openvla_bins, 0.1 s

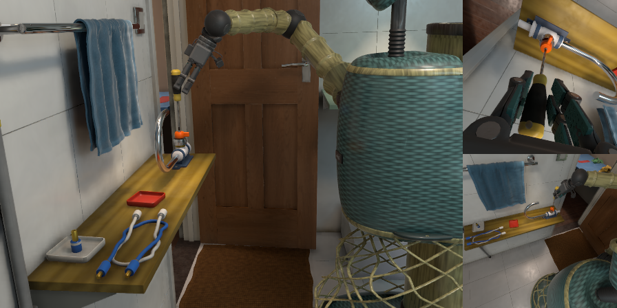R -161 -230 1524, -50 84 22, 2 26 -96, 34. Base. Camera 457, -4 -96 -27

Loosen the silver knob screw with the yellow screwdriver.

127 127 130 127 110 123 0 128 128 128
